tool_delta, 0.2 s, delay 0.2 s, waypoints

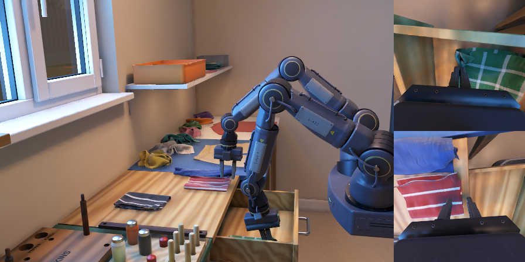R 106 545 1511, -5 100 2, 96 5 -26, 36. L 218 688 1192, 23 97 -6, -94 24 24, 3. Base. Camera 1353, -1 23 97, 100 4 0

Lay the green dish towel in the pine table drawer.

R499501499 L500498502500500500501 B500500500
